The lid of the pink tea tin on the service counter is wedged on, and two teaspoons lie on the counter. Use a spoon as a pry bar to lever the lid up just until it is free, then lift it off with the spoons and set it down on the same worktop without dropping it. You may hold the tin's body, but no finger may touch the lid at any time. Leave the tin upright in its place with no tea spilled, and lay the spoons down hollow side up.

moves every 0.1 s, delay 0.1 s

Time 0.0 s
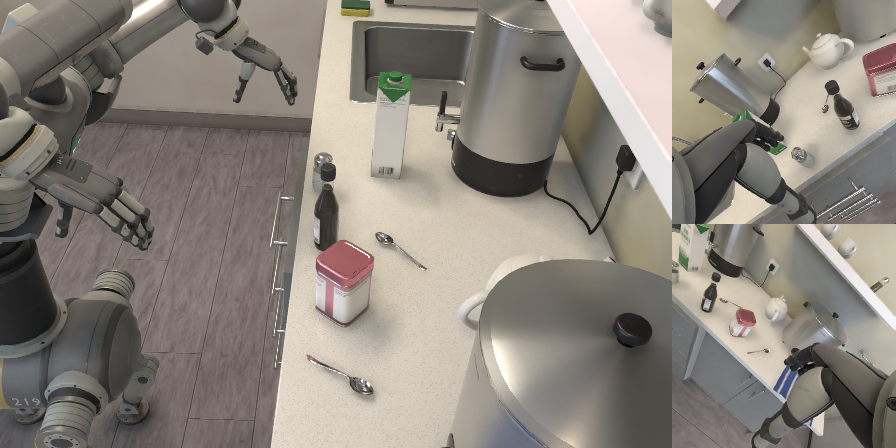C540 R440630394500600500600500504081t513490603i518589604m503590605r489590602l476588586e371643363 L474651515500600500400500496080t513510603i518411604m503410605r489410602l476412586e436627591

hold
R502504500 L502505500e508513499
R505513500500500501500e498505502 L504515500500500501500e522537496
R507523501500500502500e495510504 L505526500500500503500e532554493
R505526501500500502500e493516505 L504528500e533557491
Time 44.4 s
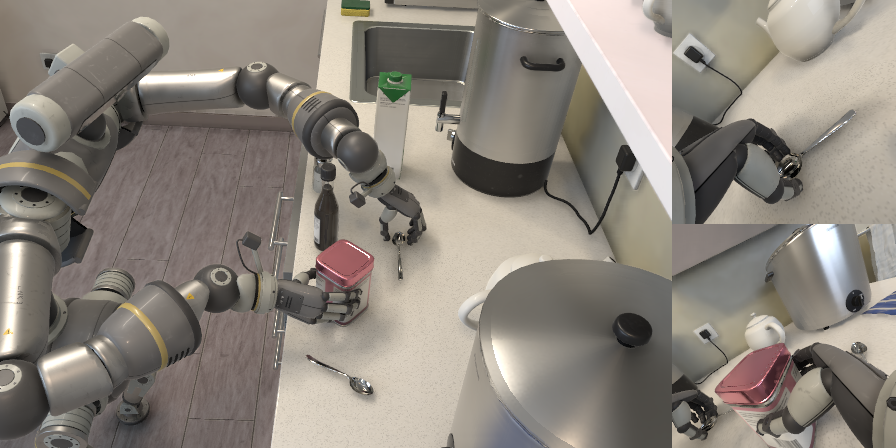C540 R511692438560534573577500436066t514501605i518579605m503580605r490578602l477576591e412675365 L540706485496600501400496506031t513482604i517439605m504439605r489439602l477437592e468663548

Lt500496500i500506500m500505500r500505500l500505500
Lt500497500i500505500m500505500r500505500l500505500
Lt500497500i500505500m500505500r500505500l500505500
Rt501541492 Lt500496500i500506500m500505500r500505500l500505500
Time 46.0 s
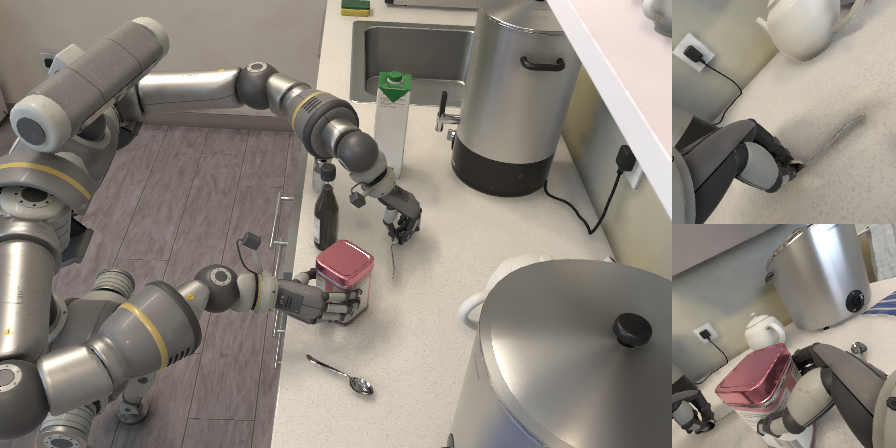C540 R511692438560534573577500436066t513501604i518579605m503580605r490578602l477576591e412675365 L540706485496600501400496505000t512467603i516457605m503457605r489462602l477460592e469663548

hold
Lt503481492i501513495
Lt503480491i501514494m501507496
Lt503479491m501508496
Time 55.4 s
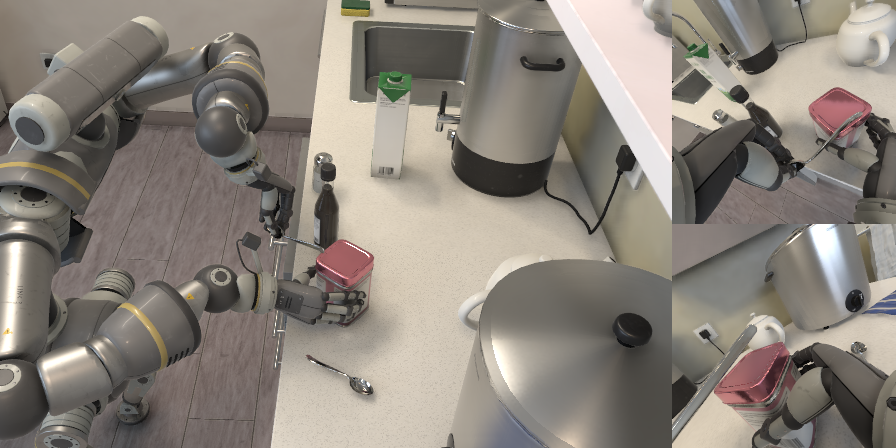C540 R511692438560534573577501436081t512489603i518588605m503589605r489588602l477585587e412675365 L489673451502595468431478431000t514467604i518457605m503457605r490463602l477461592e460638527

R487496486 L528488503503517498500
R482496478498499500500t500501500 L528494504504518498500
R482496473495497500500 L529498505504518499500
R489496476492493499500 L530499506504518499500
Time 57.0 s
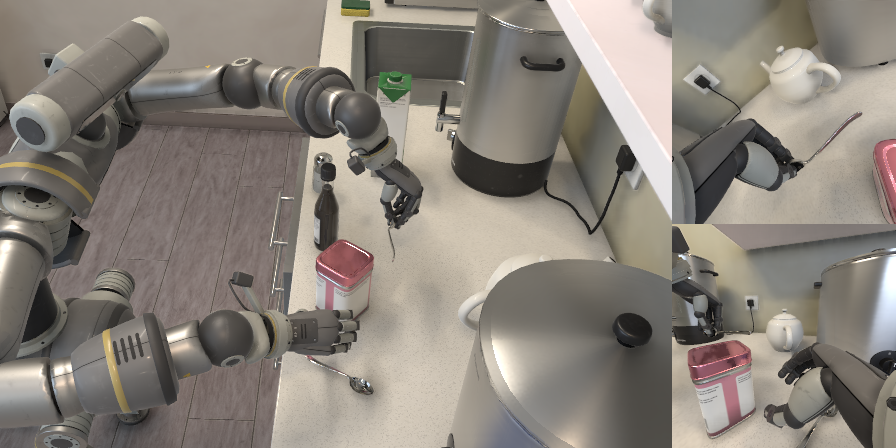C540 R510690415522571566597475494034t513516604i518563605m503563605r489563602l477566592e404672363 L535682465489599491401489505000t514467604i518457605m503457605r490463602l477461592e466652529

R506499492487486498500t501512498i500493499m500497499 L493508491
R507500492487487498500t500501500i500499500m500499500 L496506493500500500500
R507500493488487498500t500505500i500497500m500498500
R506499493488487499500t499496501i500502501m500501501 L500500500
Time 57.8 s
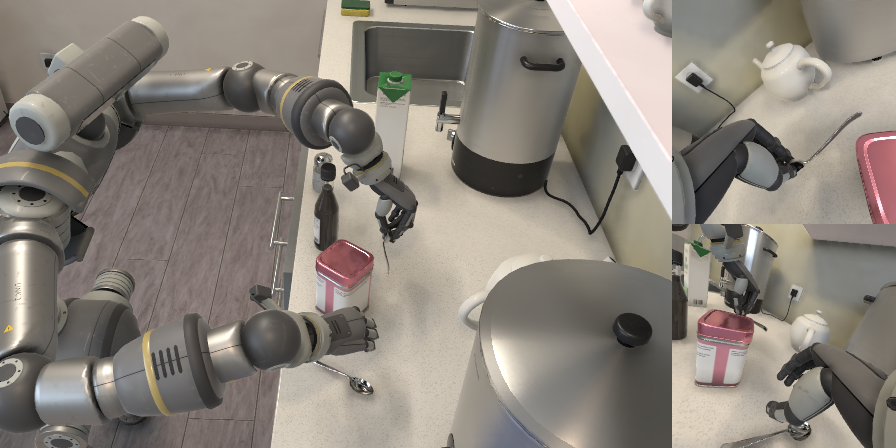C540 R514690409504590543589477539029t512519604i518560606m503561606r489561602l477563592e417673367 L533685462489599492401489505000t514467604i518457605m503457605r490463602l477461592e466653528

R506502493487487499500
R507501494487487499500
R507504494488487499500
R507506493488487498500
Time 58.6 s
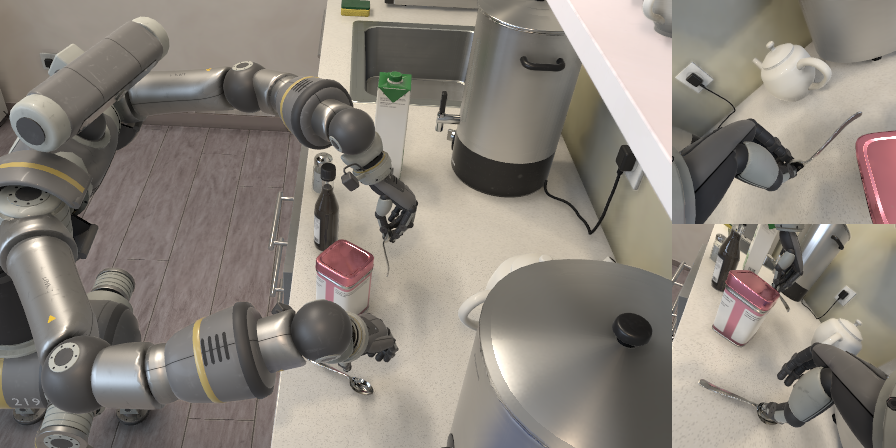C540 R520694402498600509567495574030t512518604i518561605m503561606r489561602l477563592e432672374 L533685462489599492401489505000t513467604i518457605m503457605r490463601l477461592e466653528

R504506497495494499500
R503505498496495500500
R502505499496497500500
hold
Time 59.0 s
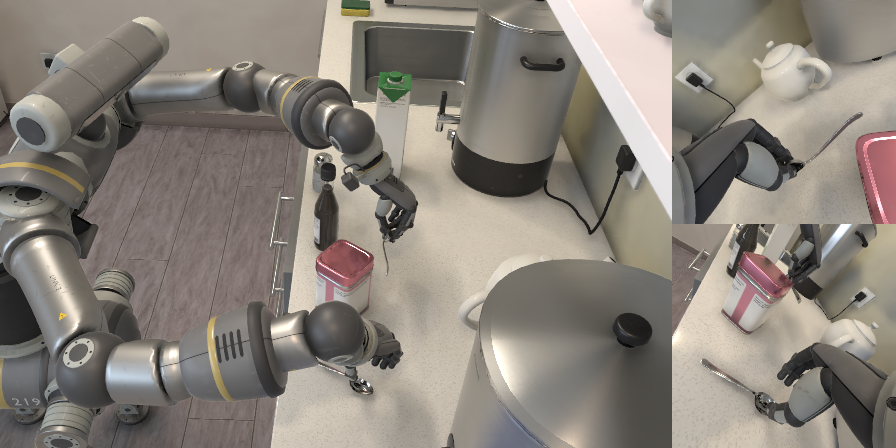C540 R522698400498600500559501581030t512518604i518561605m503561606r489561602l477563592e436673376 L533685462489599492401489505000t513467604i518457605m504457605r490463601l477461592e466653528

hold
R500500500500499500500
hold
hold
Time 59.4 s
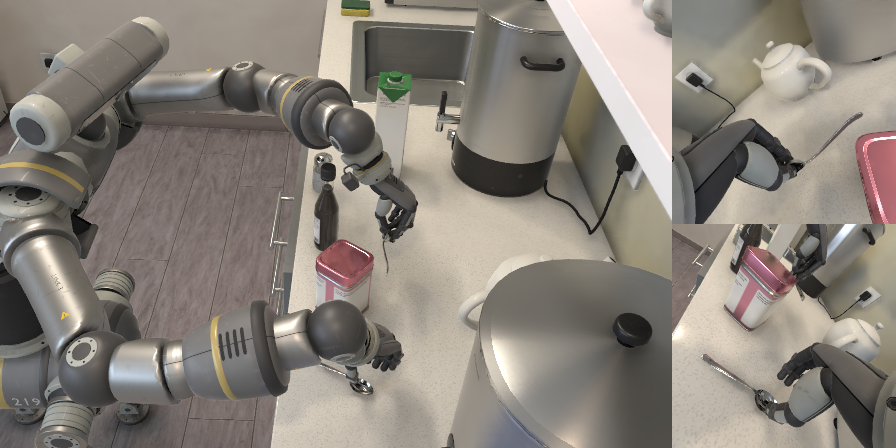C540 R522698400498600498558502582030t512518604i518561605m503561606r489561602l477563592e436673376 L533685462489599492401489505000t513467604i518457605m504457605r490463601l477461592e466653528

Lr500501500
hold
hold
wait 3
R502505499t500501500i500499500m500498500r500499500l500499500
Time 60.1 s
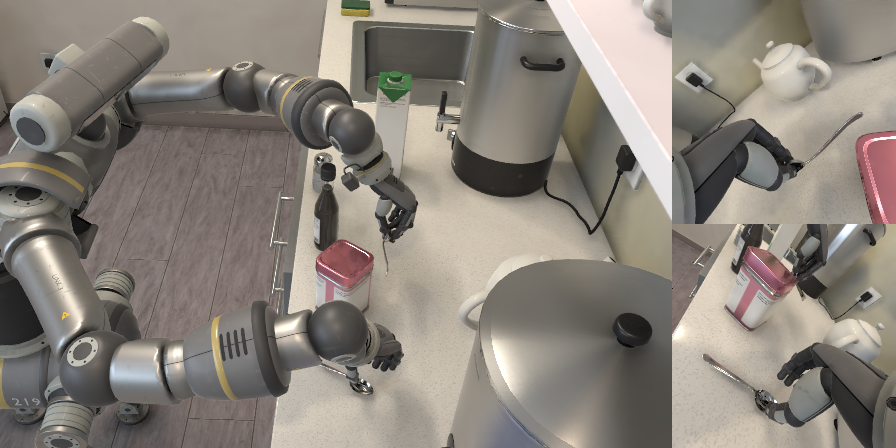C540 R522698400498600499558502582030t512518604i518561605m503561606r489561602l477563592e436673376 L533685462489599492401489505000t513467604i518457605m503457605r490463602l477461592e466653528

R503511498i500499500m500499500r500497500l500497500
R503512498t501508498i500496499m500497499l500497500
R502510499500499500500t500501500i500499500m500498500r500499500l500499500
R501507500t500502500i500499500m500499500r500499500l500499500
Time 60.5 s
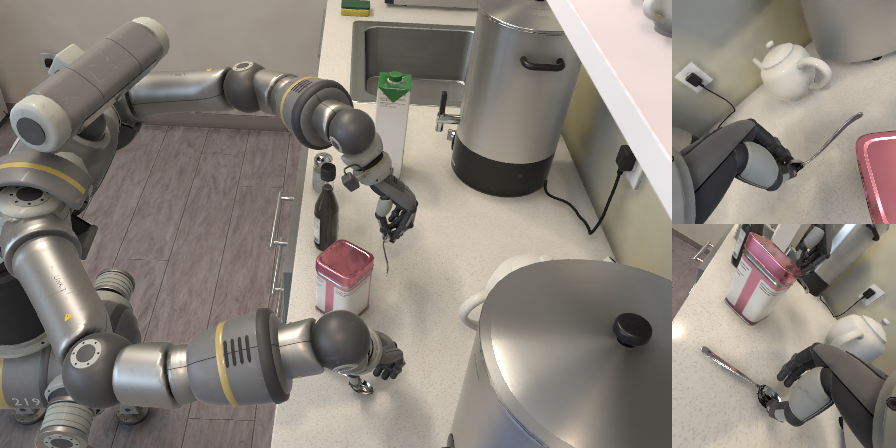C540 R523702399498600499557502582023t513522603i518558605m503558605r489559602l477561592e437674377 L533685462489599492401489505000t513467604i518457605m503457605r490463602l477461592e466653528

R500507500t501510498i500495499m500497499
R500508500t500499500i500500501m500499500
R500508500t500506499i500497500m500498500
Rt499494502i500502501m500501501
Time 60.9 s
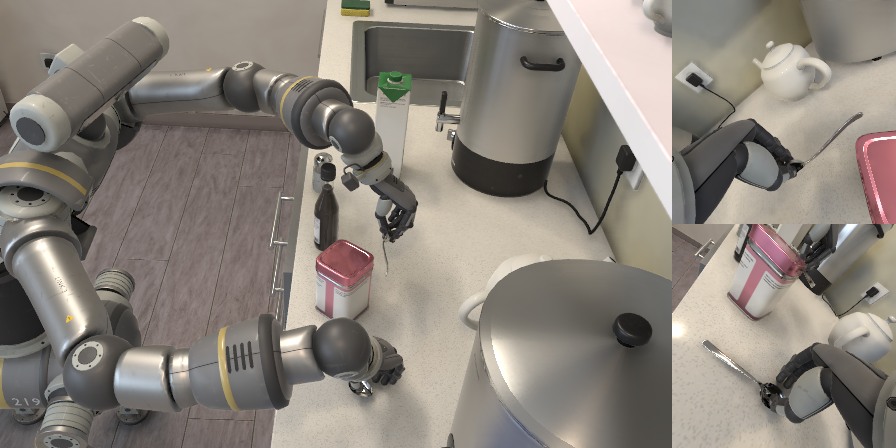C540 R523706400498600499557502582019t513525603i518557605m503556605r489558602l477560592e437676377 L533685462489599492401489505000t513467604i518457605m503457605r490463602l477461592e466653528

R500501500i500501500m500501500
Rt500494501
Rt500496501
Rt500497500
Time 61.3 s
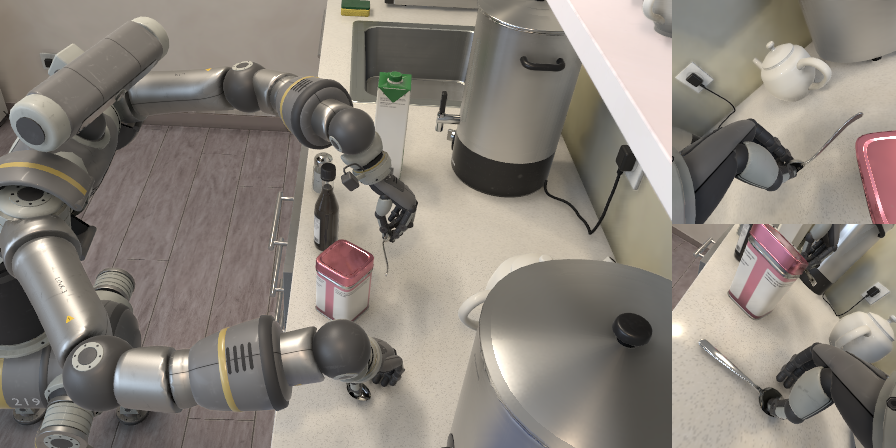C540 R523706400498600499557502582023t512521605i518557605m503557605r489558602l477560592e437676377 L533685462489599492401489505000t513467604i518457605m503457605r490463602l477461592e466653528

Rt500497500
hold
hold
R499500499t501500500i500498500m500499500r500499500l500498500
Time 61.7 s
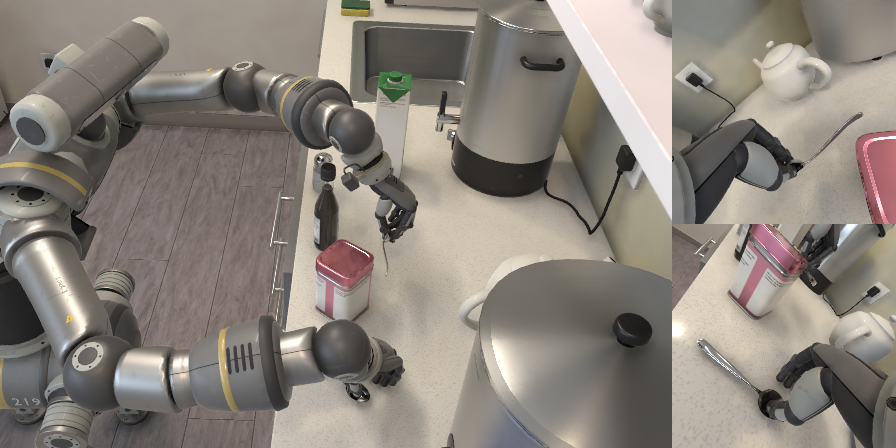C540 R523706400498600498557502582025t512520604i518558605m503557605r489558602l477560592e437676377 L533685462489599492401489505000t513467604i518457605m503457605r490463602l477461592e466653528

R499500498t500504500i500495500m500495500r500496500l500495500
R499500498t500505500i500495500r500496500l500495500
R499500498t500499500i500495500m500495500r500496500l500494500
R499500498i500495500m500495500r500496500l500494500
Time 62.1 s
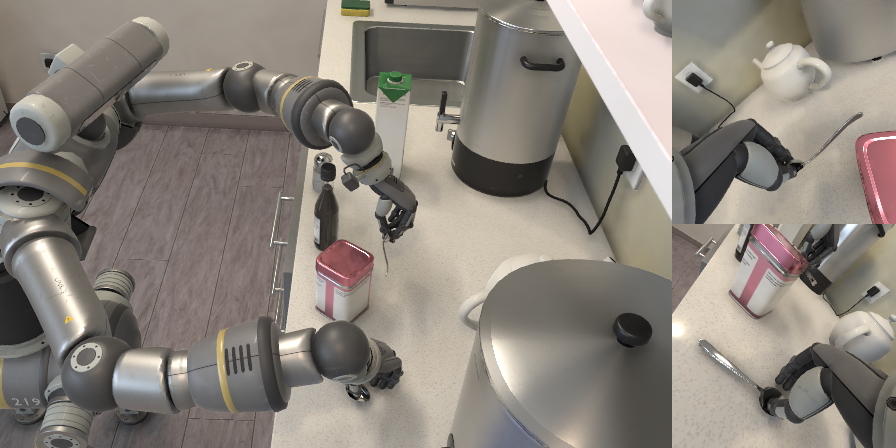C540 R522706399498600498557502582017t513523604i518552605m503552605r489554602l476554592e436676376 L533685462489599492401489505000t513467604i518457605m503457605r490463602l477461592e466653528

R499500498i500495500m500495500r500496500l501494500
R499500498i500494500m500495500r500495500l501494500
Ri500494500m500495500r500495500l500494500
R499500499i500494500m500495500r500495500
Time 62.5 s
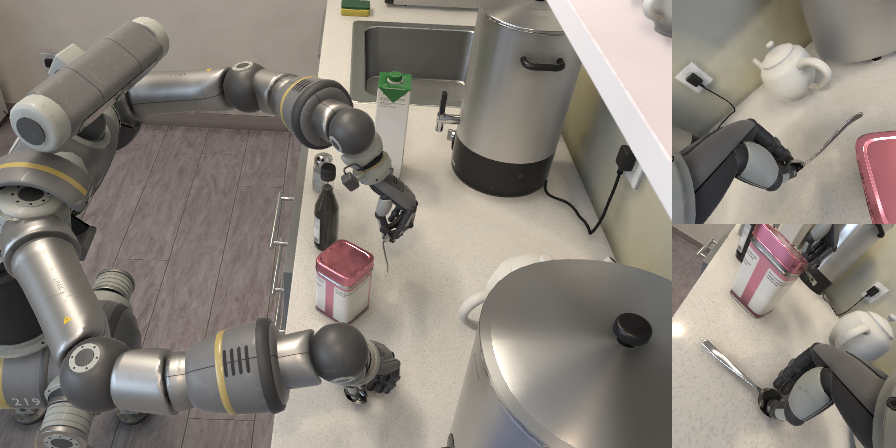C540 R522706398498600498557502582013t512520604i518546606m503546605r489548602l477546592e436676376 L533685462489599492401489505000t513467604i518457605m503457605r490463602l477461592e466653528

Rt500505500i500497499m500499500r500494500
Rt501517496i499492496m500497498
Rt503529490i499486493m500493496
Rt504529487i499486493m501492496r500495500l500496500
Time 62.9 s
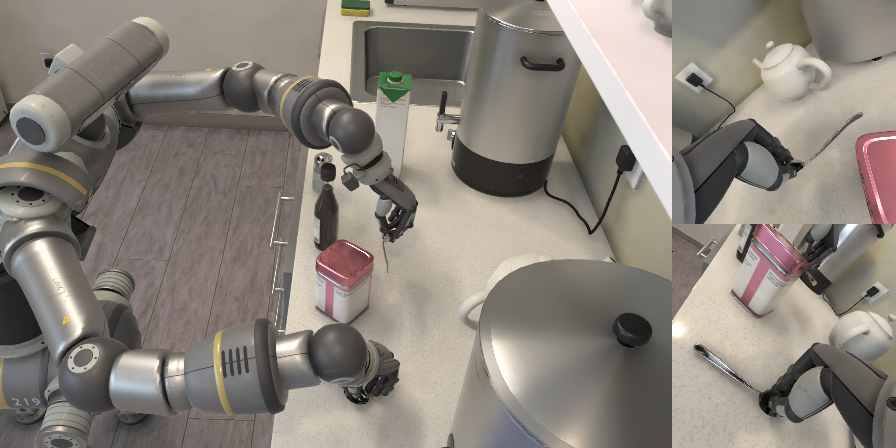C540 R522705398498600499557502582000t512530603i517539604m503541603r489543602l476544592e435675376 L533685462489599492401489505000t513467604i518457605m503457605r490463602l477461592e466653528

Rt504524489i499485491
Rt504524489i499481490m501492497
Rt504524488i498480489m500491496
Rt504525487
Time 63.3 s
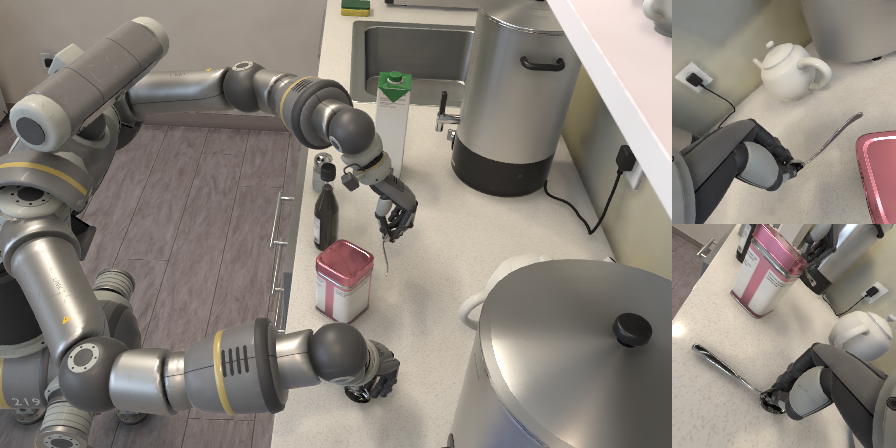C540 R522705398498600498557502582000t512531603i518540605m506541604r489538602l476540592e436675376 L533685462489599492401489505000t513467604i518457605m503457605r490463602l477461592e466653528

Rt504526487m498491495
R500500500
R500493500
R499485500500501500500
R496477502500505499500e494489496
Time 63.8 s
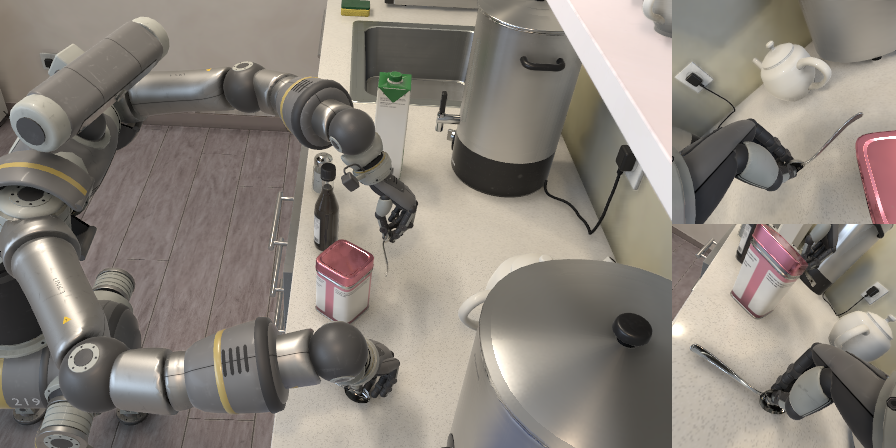C540 R522704398498600498557502582000t512531603i518539605m505541604r489538602l476540592e436675376 L533685462489599492401489505000t513467604i518457605m503457605r490463602l477461592e466653528

R492474504500509499500t505526487m499490494
R491478504500509500500
R493486504500507501500
R497494503501504500500
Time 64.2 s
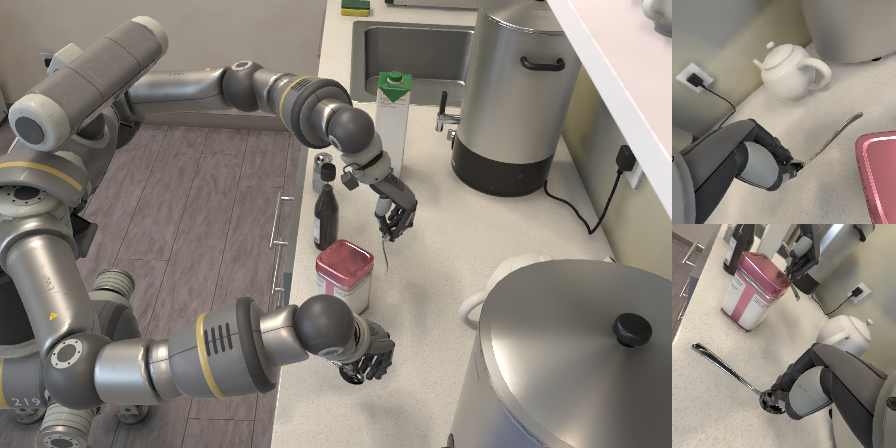C540 R519695399499600498565502576000t513531603i518539605m505541604r489538602l476540592e432671374 L533685462489599492401489505000t513467604i518457605m503457605r490463602l477461592e465653528

hold
R500499500500501500500
R500500500
hold
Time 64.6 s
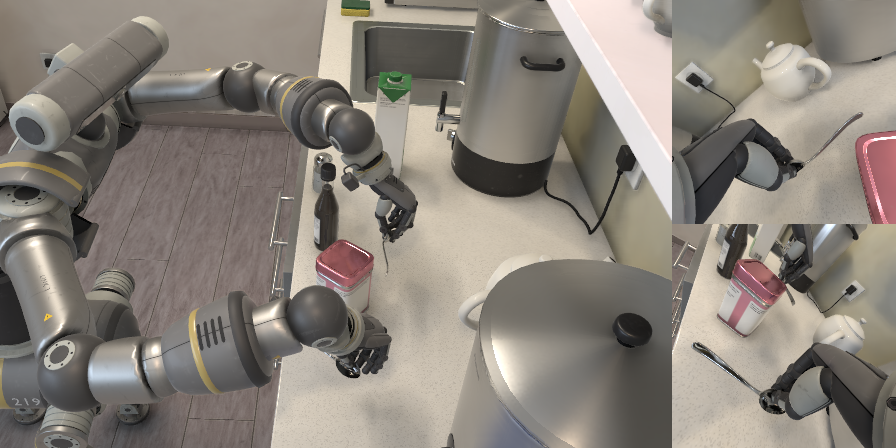C540 R518693400499600499568502573000t513531603i518539605m505541604r489538602l476540592e431671373 L533685462489599492401489505000t513467604i518457605m503457605r490463602l477461592e465653528

hold
R497497501501503499500
R494495504502506497500
R490492506503510495500m500490493
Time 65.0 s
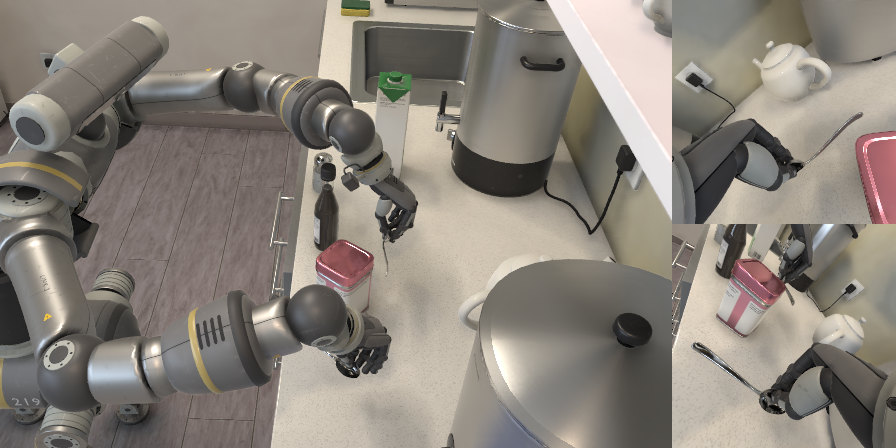C540 R518693400499600499570501572000t513531603i518539605m505541604r489538602l476540592e430671373 L533685462489599492401489505000t513467604i518457605m503457605r490463602l477461592e465653528

R488491509503513495500
R487489510504514494500
R486489511505515493500t505526487m501492495
R485489511505515493500
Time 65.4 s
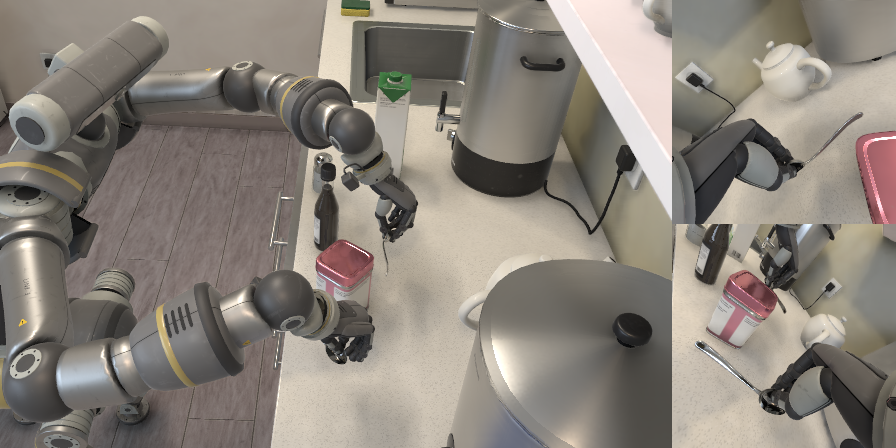C540 R513688404509600504582491556000t513531603i518539605m503539603r489538602l476540592e418670367 L533685462489599492401489505000t513467604i518457605m503457605r490463602l477461592e465653528

R485489511504515494500
R486489511504515494500m499490494
R486489511505515493500
R486489511505515493500
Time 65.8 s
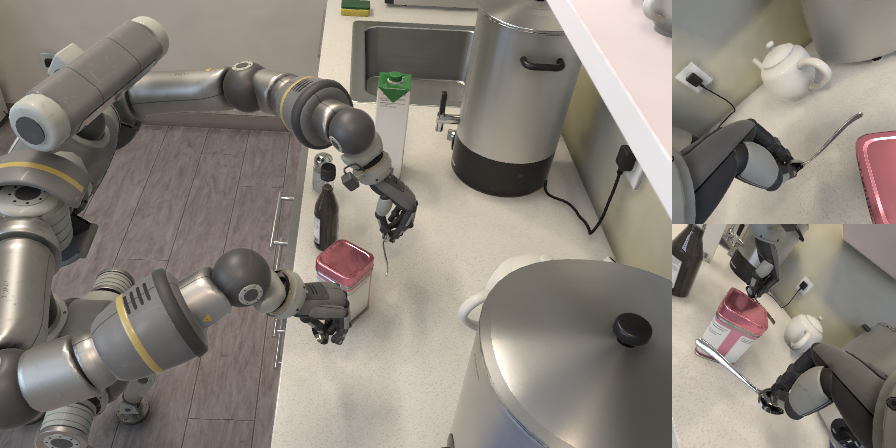C540 R507683409520598507591479536000t514531603i518539605m505539603r489538602l476540592e409670365 L533685462489599492401489505000t513467604i518457605m503457605r490463602l477461592e465653528

R487490512505515494500m500492495
R490493513504513495500
R494497513503510496500
R499501512502506497500
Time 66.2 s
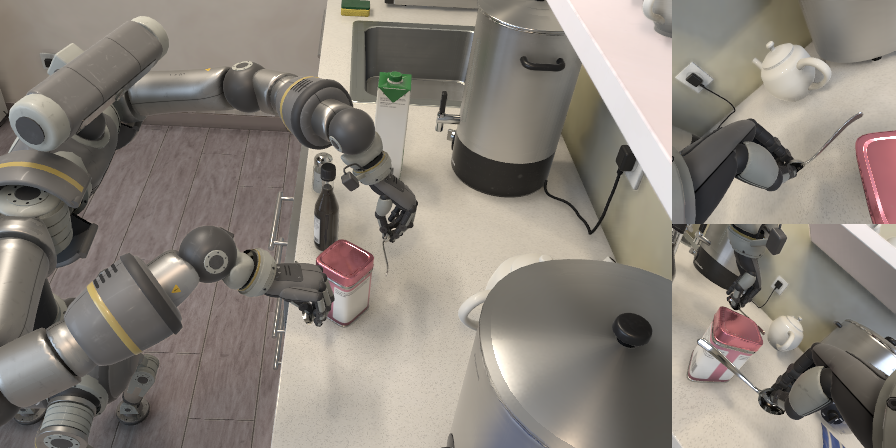C540 R502680414530595508594469515000t514531603i518539605m504539603r489538602l476540592e406669364 L533685462489599492401489505000t513467604i518457605m503457605r490463602l477461592e465653528

R502505512
R504507511
R504506509
R503504505
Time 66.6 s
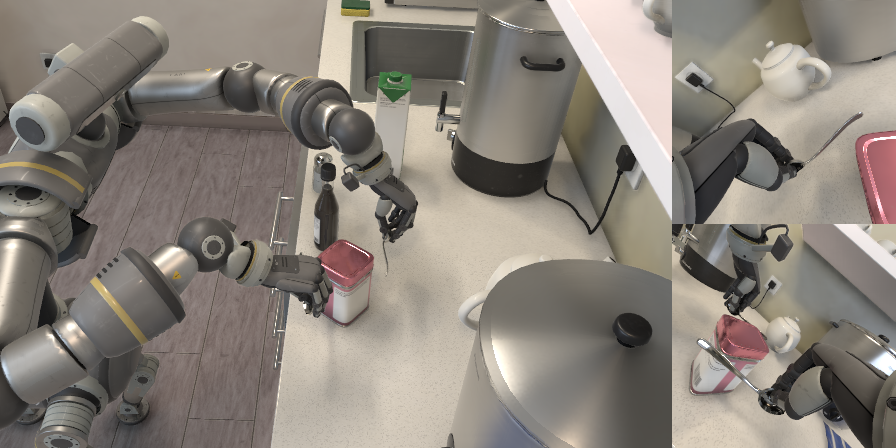C540 R503682419532594508594467511000t514531603i518539605m504539603r489538602l476540592e409670365 L533685462489599492401489505000t513467604i518457605m503457605r490463602l477461592e465653528

Rt503526488
R500500500
hold
R500500500 L499501500
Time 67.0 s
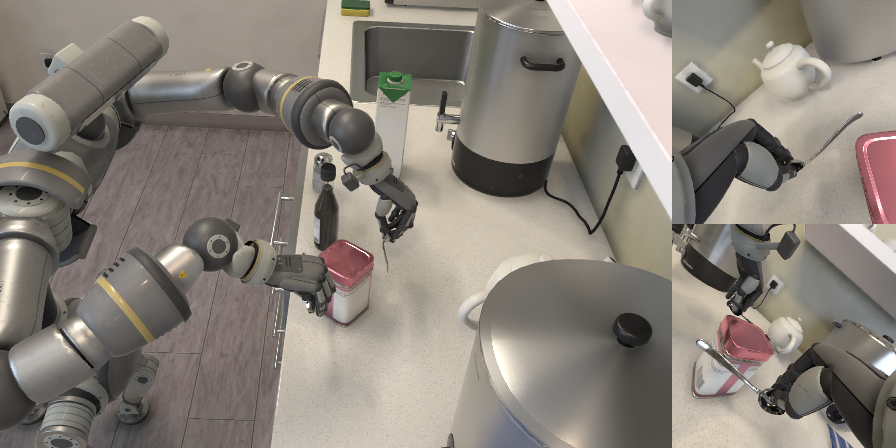C540 R504682420532594508594467511000t514531603i518539605m504539603r489538602l476540592e409670365 L533685462489599492401489505000t513467604i518457605m503457605r490463602l477461592e465653528

R502504500499498500500 L497504501500499500500
R504507500499496499500 L494508502500497500500
R506508501499495499500 L492509502499497500500
R507507501499496500500 L490508501499497500500
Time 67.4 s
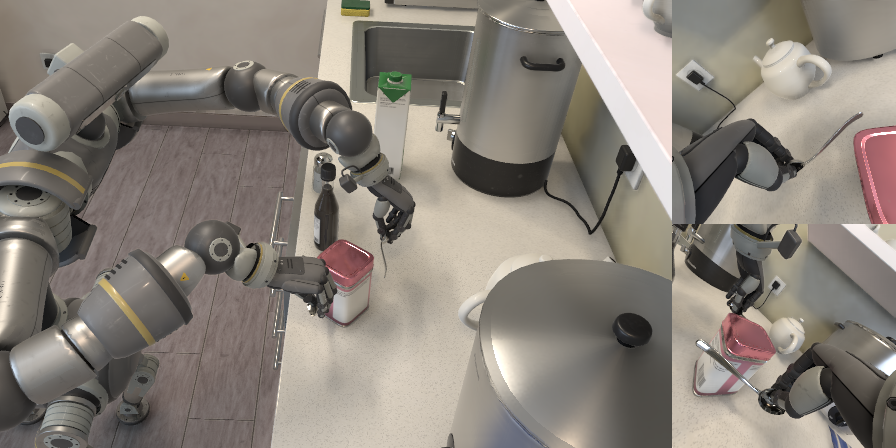C540 R505684420532594508593467515000t514531603i518539605m504540603r489538602l476540592e410670365 L532687462489599491401489502000t513467604i518457605m503457605r490463602l477461592e466654531

R507504502 L491505501
R507502501499499500500 L492502499
R508500501 L493500499
R507500501 L493499499
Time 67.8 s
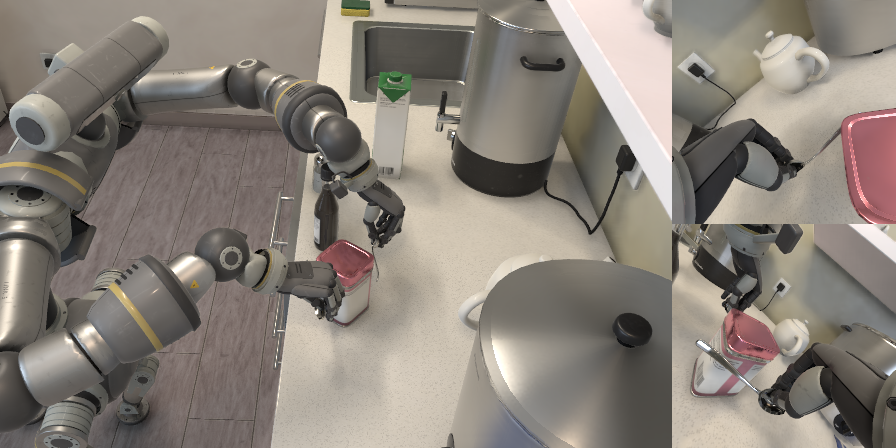C540 R508686421532594508593467519000t514531603i518539605m504540603r489538602l476540592e412671365 L528689463489599490401489500000t513467604i518457605m503457605r490463602l477461592e467654534

R504498501 L495498499
R501497500 L498496499
R500495500 L499495499
R500494500 L500494500
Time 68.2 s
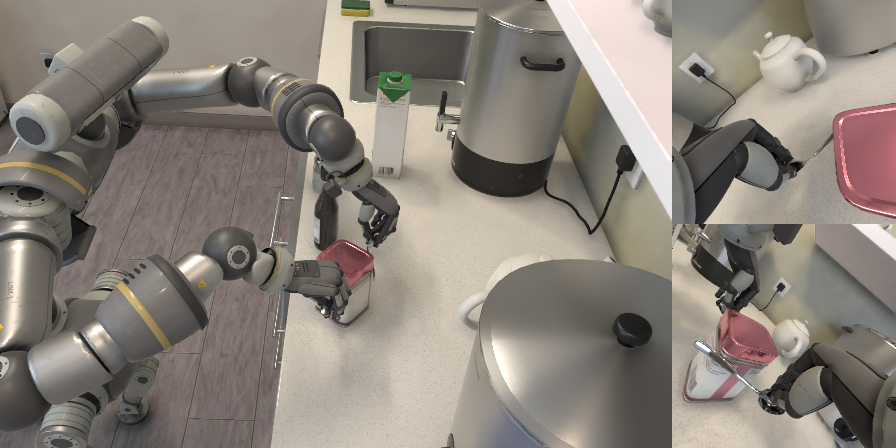C540 R510685421532594507593467519000t514531603i518539605m504540603r489538602l476540592e414671366 L526688462489599490401489500000t513467604i518457605m504457605r490463602l477461592e467653534

R500493500 L500493500
R500493500 L500493500
R500495500
Lt502475488i498521489
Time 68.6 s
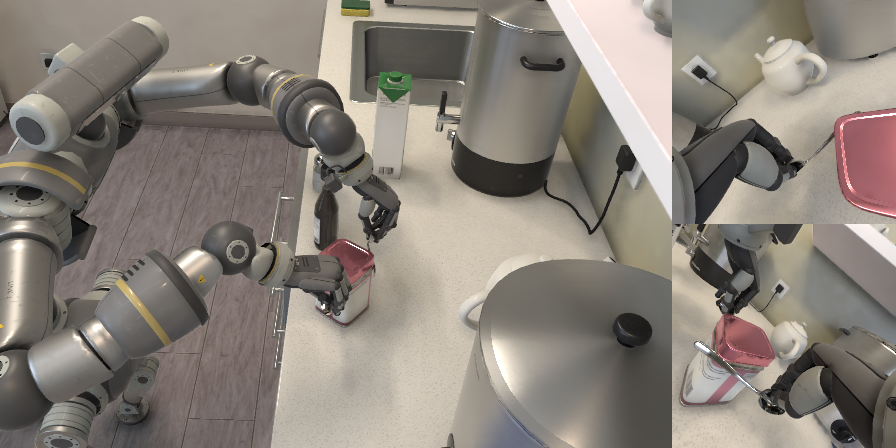C540 R510682421532594507592467519000t514531603i518539605m504540603r489538602l476540592e414671366 L526685462489599490401489500000t513466604i518457605m504457605r490463602l477461592e466652534

hold
hold
Rt503525487m500491494
R500499500 L500499500
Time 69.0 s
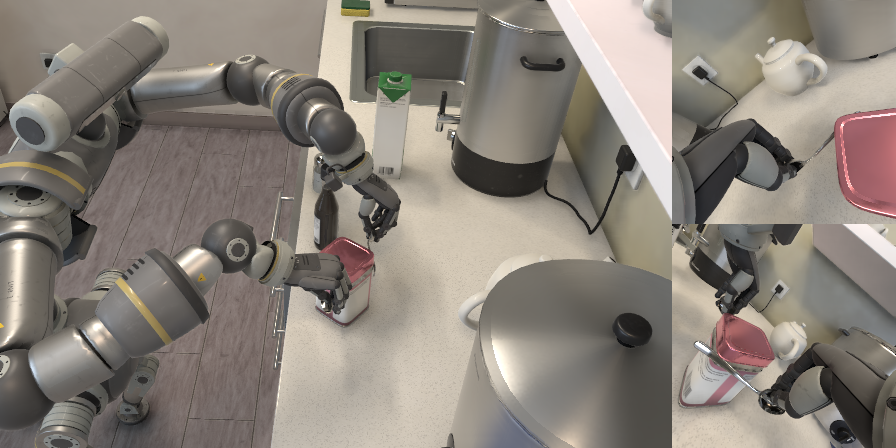C540 R510682421532594507593467519000t513531603i518539605m504540603r489538602l476540592e414671366 L526685462489599490401489500000t513466604i518457606m503457605r490463602l477461592e466652534

R500495500e500495500 L500495500
R500490500 L500490500
R500486500 L499487500
R501487500500500501500 L499488500e497490499
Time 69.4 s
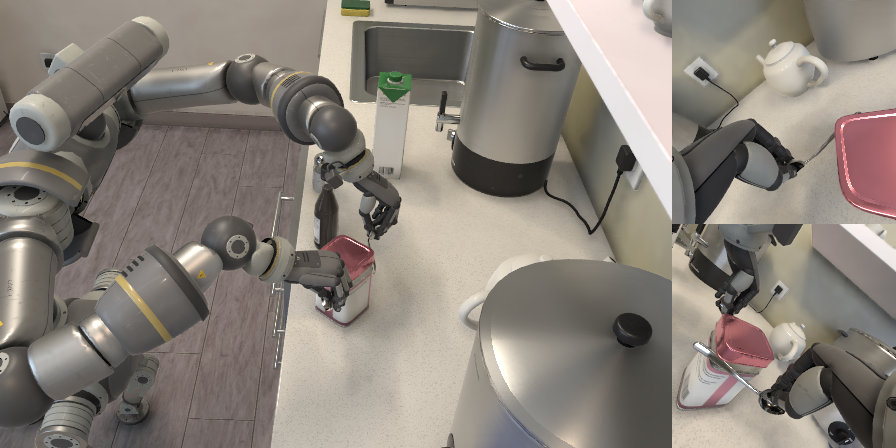C540 R510679421532594507592467519000t513531603i518539605m504540603r489538602l476540592e415669366 L526682462489599490401489500000t513466604i518457606m503457605r490463602l477461592e466650533

R504489500500500503500 L498489499
R505489501500500504500 L496488499
R505490501499500504500 L495489499
R504492501499500504500 L496491500
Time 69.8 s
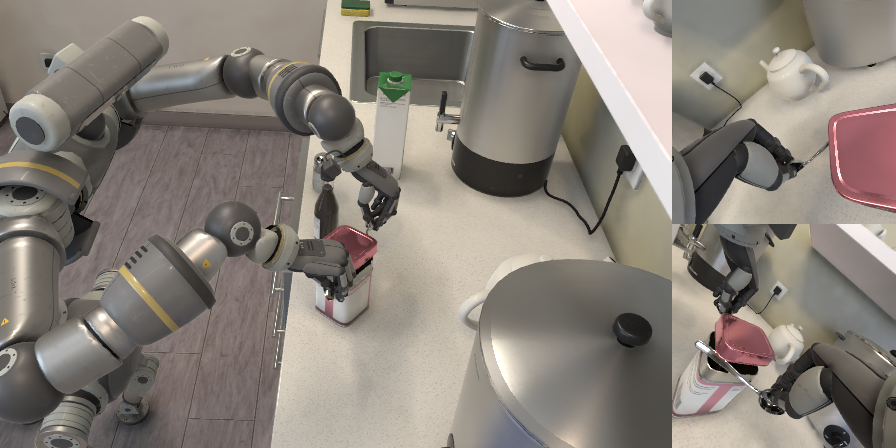C540 R511674421528596507594471519000t513531603i518539605m504540603r489538602l476540592e420668368 L525678462489599490401489500000t513467604i518457606m503457605r490463602l477461592e465647533

R503496500
L499499500
hold
hold
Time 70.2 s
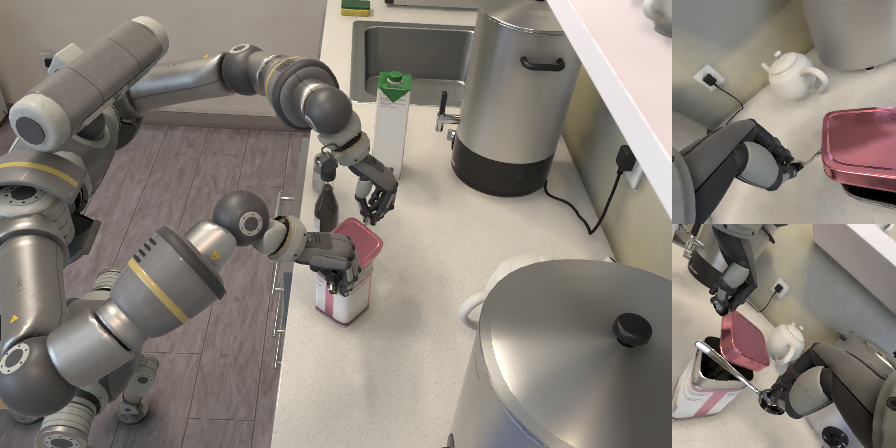C540 R512673421525596507595474519000t513531603i518539605m504540603r489538602l476540592e421668369 L524676462489599490401489500000t513467604i518457606m503457605r490463602l477461592e465646533

hold
hold
hold
hold
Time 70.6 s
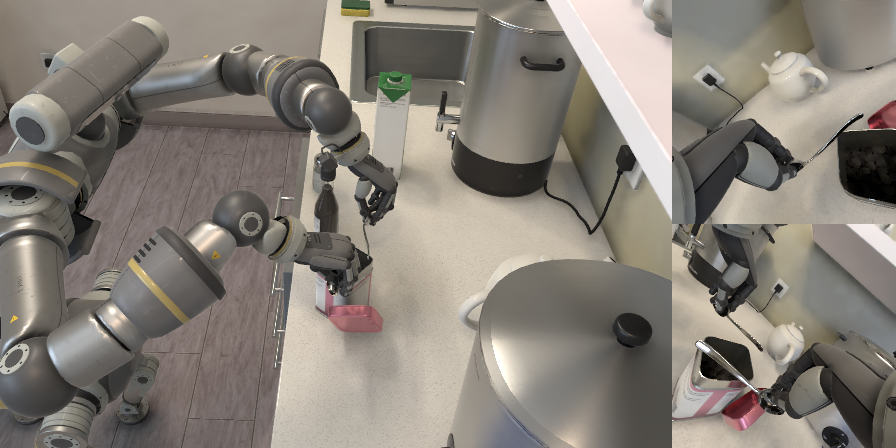C540 R512673421525596507595474519000t513531603i518539605m504540603r489538602l476540592e421668369 L524676462489599490401489500000t513467604i518457606m503457605r490463602l477461592e465646533

hold
hold
R500499500
hold
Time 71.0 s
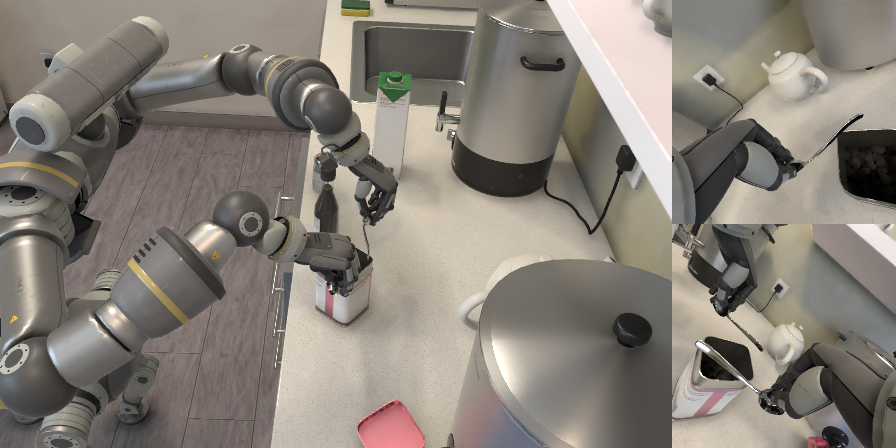C540 R512673421525596507595474519000t513531603i518539605m504540603r489538602l476540592e421668369 L524676462489599490401489500000t513467604i518457606m503457605r490463602l477461592e465646533

hold
hold
Rt502525488i497480488
hold
